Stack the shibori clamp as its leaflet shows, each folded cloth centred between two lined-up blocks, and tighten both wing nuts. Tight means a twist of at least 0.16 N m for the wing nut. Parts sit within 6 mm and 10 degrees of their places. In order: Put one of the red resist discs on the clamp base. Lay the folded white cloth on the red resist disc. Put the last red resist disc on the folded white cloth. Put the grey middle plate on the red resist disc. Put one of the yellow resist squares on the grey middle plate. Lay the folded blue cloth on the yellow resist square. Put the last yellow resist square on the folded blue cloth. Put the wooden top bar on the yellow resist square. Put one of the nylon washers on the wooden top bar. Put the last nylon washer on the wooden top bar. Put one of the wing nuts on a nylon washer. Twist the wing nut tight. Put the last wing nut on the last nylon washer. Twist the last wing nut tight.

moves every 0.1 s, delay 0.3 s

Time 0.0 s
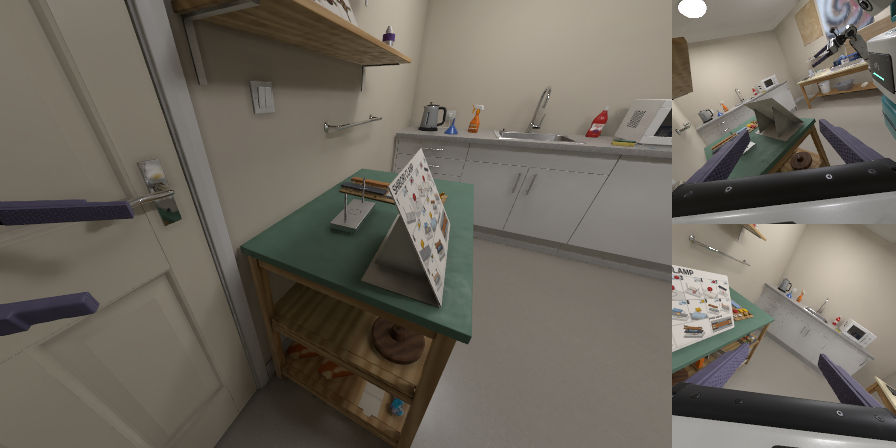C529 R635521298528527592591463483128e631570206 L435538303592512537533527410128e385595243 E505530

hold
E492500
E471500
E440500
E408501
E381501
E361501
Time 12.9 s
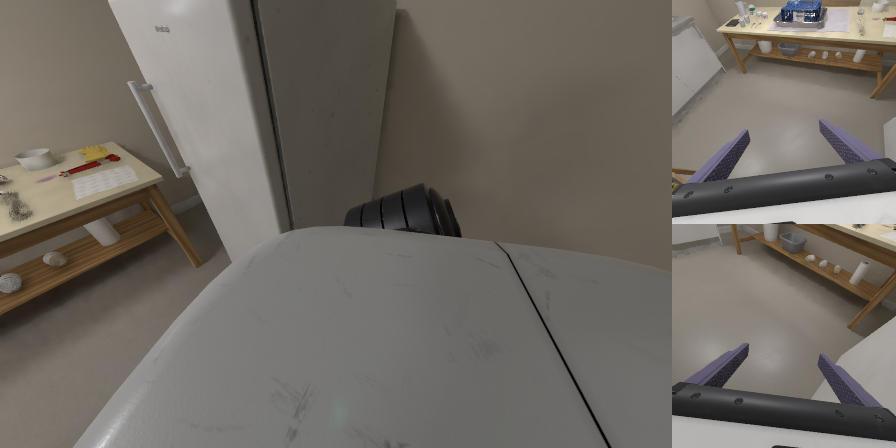C541 R433649330429571500500500600128e552603306 L380554189431571513518500598128e434551121 E420541

hold
hold
hold
E503500
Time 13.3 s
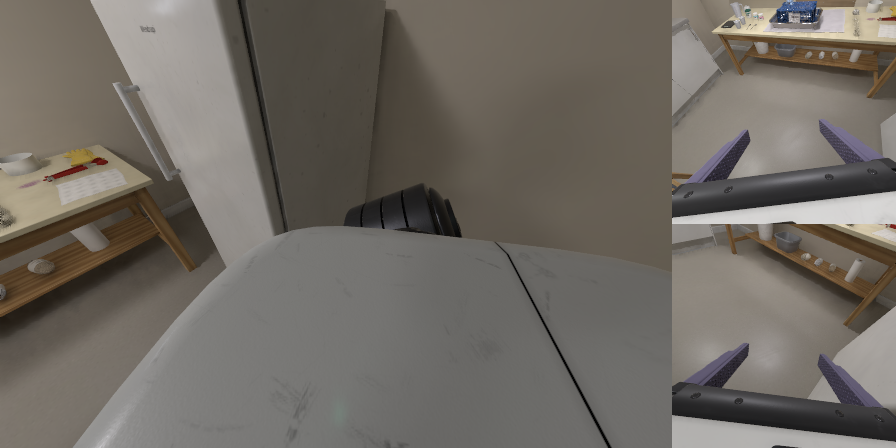C541 R433649330429571500500500600128e552603306 L380554189430571512517500599128e434550121 E420541

E516500
E538500
E565500
E592500
E617501
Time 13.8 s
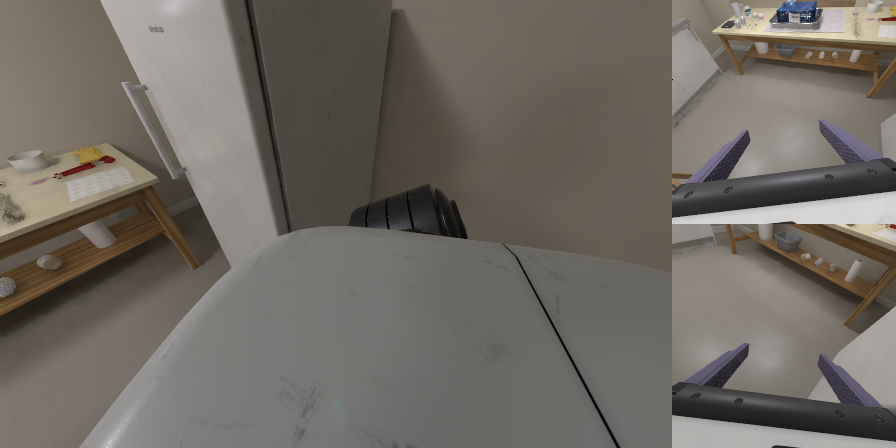C541 R439649334430571505506500600128e556603303 L377554196431571516523500597128e427550125 E423541

E638501
E654501
E665501
E671502
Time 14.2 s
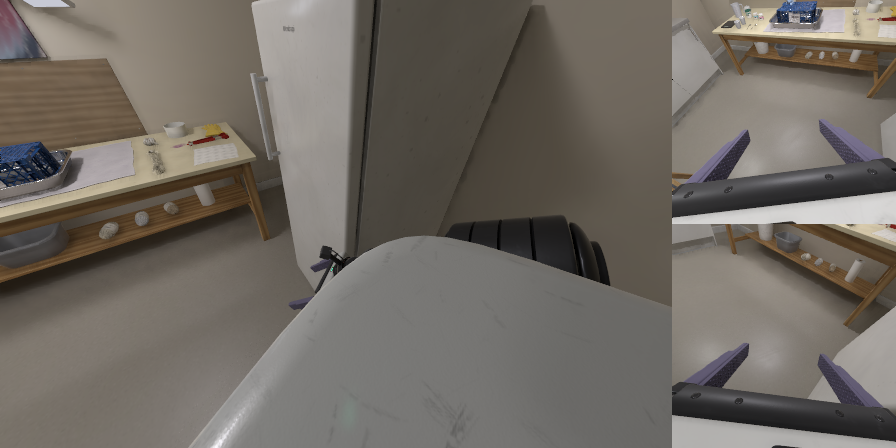C541 R493649350439571536550500586128e584603269 L376554254446571545564500577128e389550168 E450541

E671502
E666502
E655501
E638501
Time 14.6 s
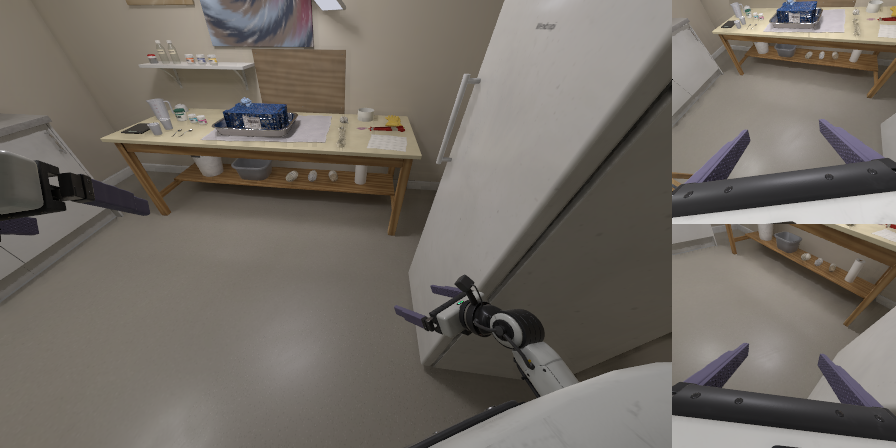C541 R576649323479571567595500530128e589603202 L425553331490571570599500513128e377550258 E492542

E617501
E593501
E565500
E537500
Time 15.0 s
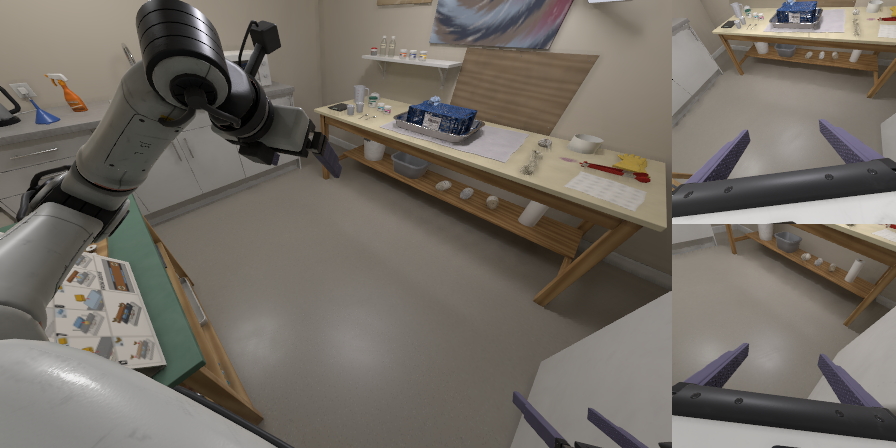C542 R617648259523571567595500467128e556603154 L500553355534571562588500452128e418550325 E529542

hold
hold
hold
hold
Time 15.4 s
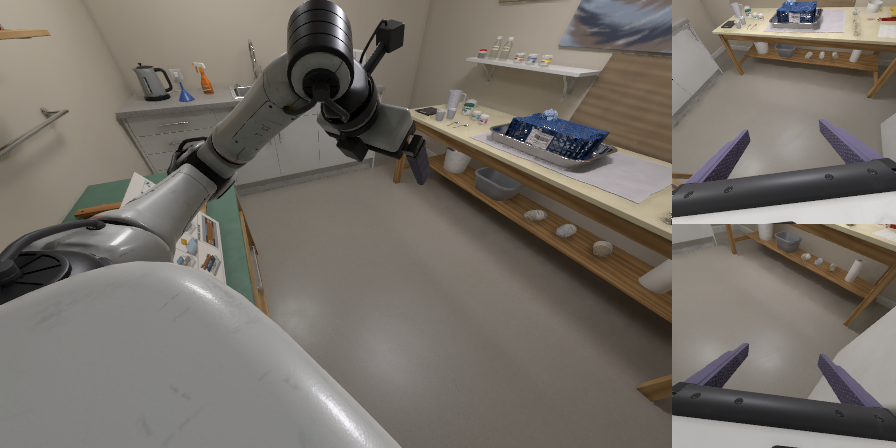C542 R621648232537571560585500447128e538603143 L529553351547571553575500434128e442550341 E542542

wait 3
B503500502
B507500505
B512500509
B516500512
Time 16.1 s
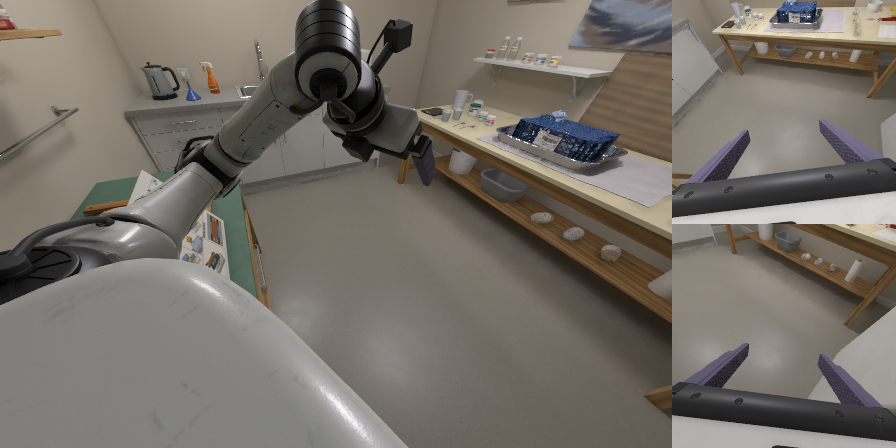C542 R621648231538571560585500447128e538603143 L529553351547571553574500433128e443550342 E542542

B521500516
B526501519
B530501522
L500501501 B534501525
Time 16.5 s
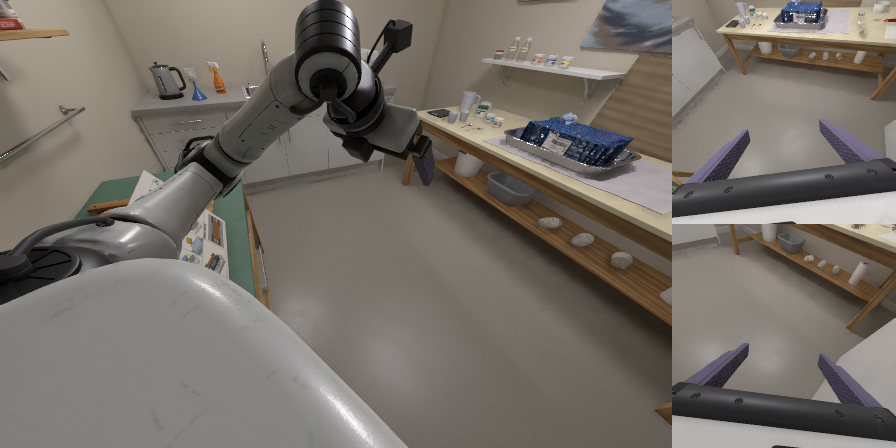C542 R621648231538571560585500447128e538603143 L529553351547571553574500433128e443550342 E542542

R500500501 B538501528
B542501531
B546501534
L500500501 B550502537
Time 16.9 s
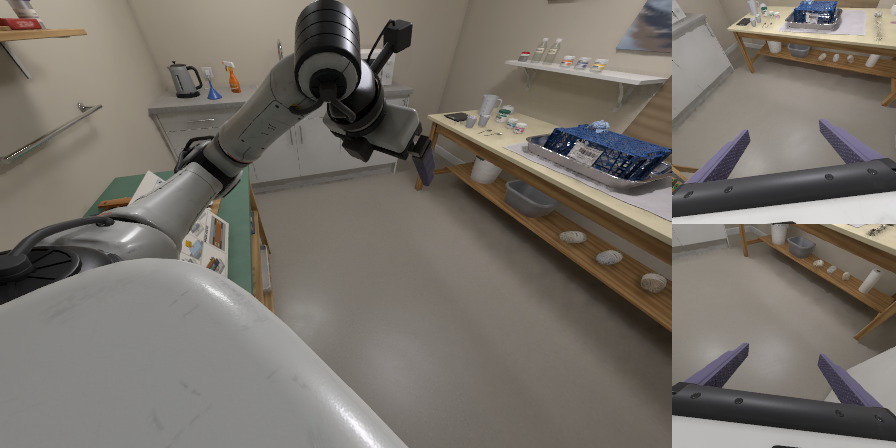C542 R621648231538571560585500447128e538603143 L529553351547571553574500433128e443550342 E542542

B553502539
B556502541
B559502544
B561503546
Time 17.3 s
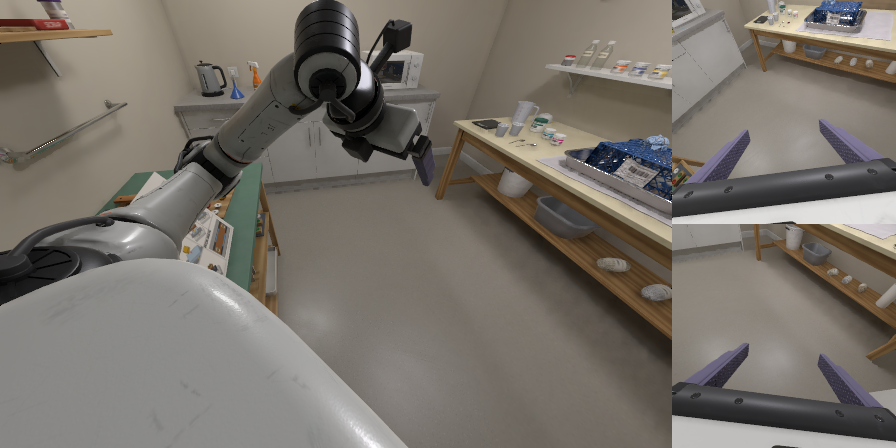C542 R621648231538571560585500447128e538603143 L529553351547571553574500433128e443550341 E542542

B564503547
B566503549
B568503551
B570503552
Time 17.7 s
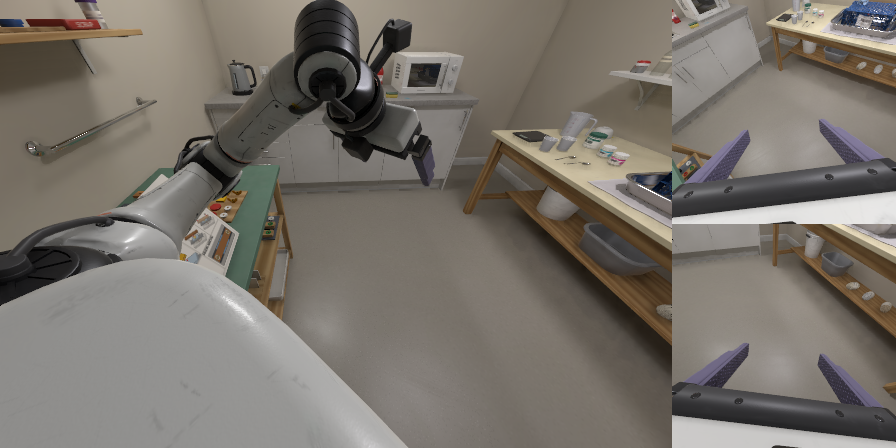C542 R621648231538571560585500447128e538603143 L529553351547571553574500433128e443550341 E542542

B572503553
L499501501 B573504553
B573504554
L499500500 B573504555
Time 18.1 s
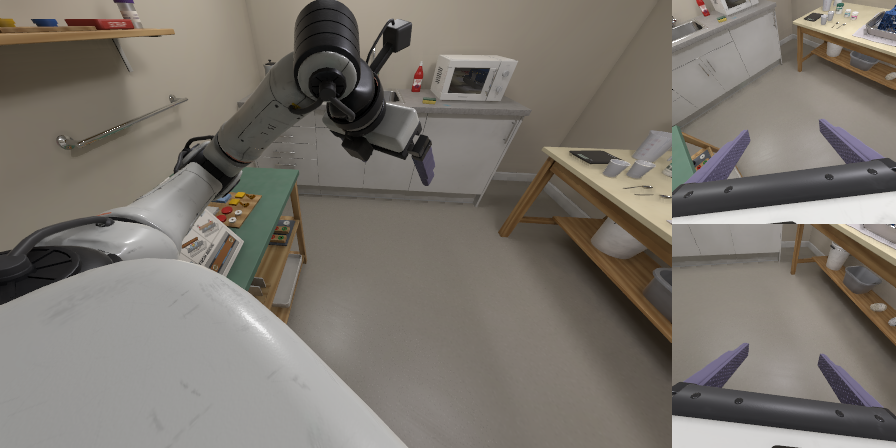C542 R621649231538571560585500447128e538603143 L529553351547571553574500433128e443550341 E542542

B574504555
B574504554
B573503554
B572503554
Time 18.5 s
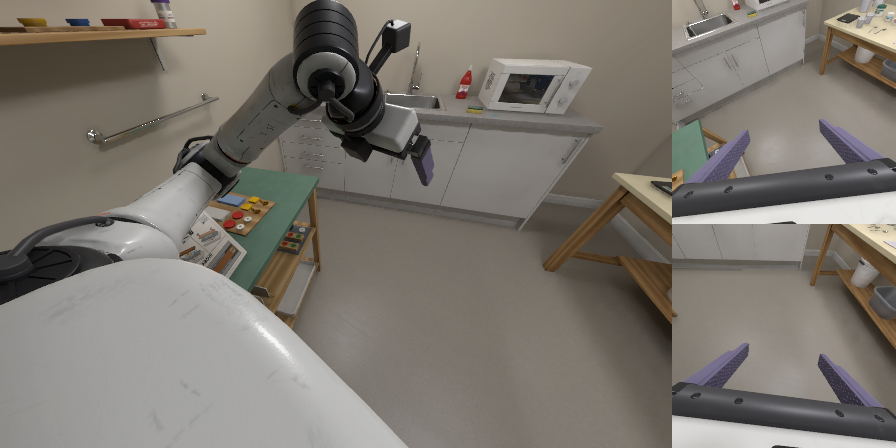C542 R621649231538571560585500447128e538603143 L529553351547571553574500433128e442550342 E542542

B572503554
B571504553
B569504551
B567503549
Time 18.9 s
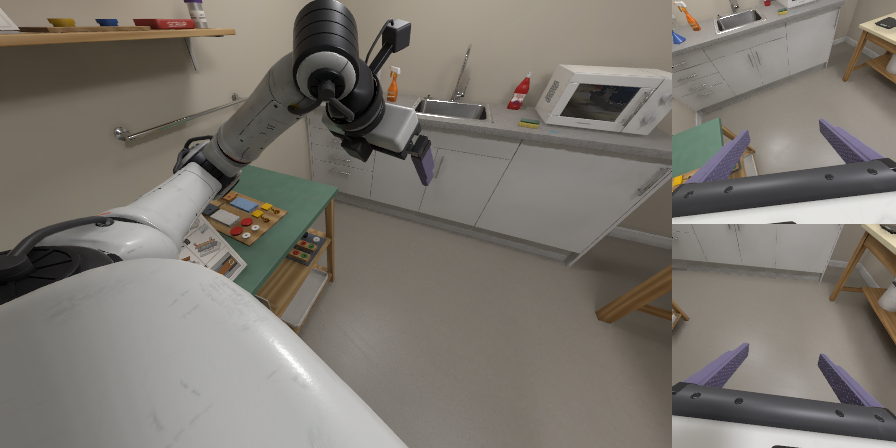C542 R621649231538571560585500447128e538603143 L529553351547571553574500433128e442550342 E542542

B565502548
B563502547
B560503545
B557503542
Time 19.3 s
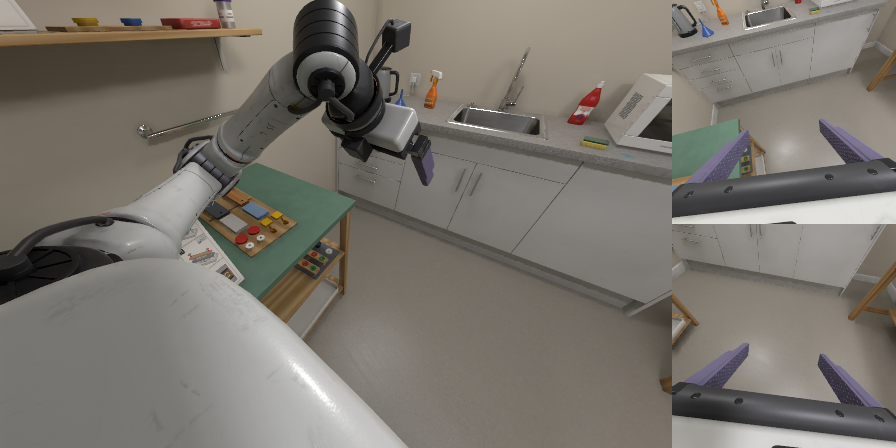C542 R621649231538571560585500447128e538603143 L529553351547571553574500433128e442550341 E542542

B554502540
B551501538
B548501535
L500500500 B544501532
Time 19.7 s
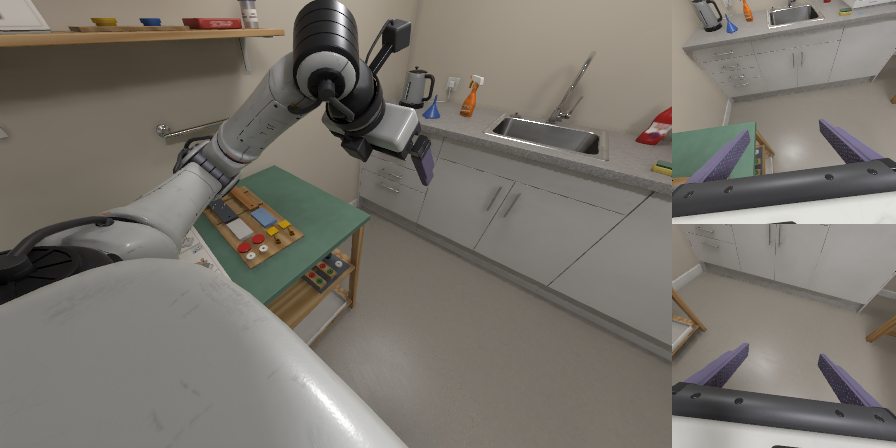C542 R621648231538571560585500447128e538603143 L529553351547571553574500433128e442550341 E542542

B540501530
B536501527
B532501524
B527501520
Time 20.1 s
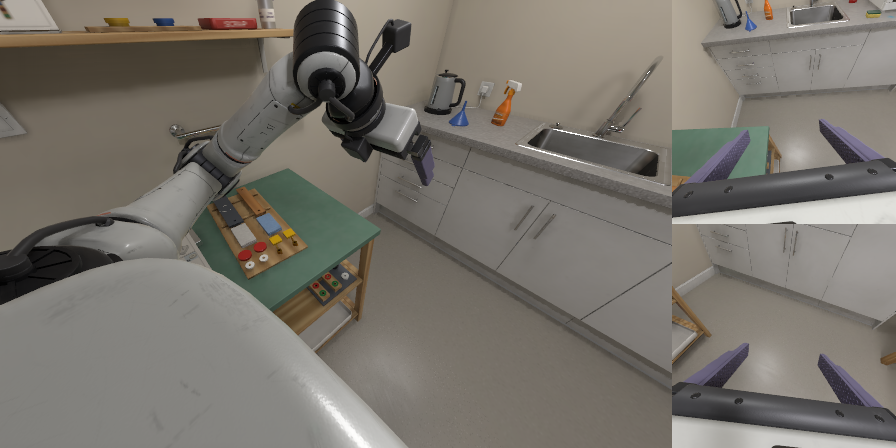C542 R621649231538571560585500447128e538603143 L529553351547571553574500433128e442550341 E542542

B523500517
R500500499 L500499499 B519500514
R500500499 B514500510
B509500506
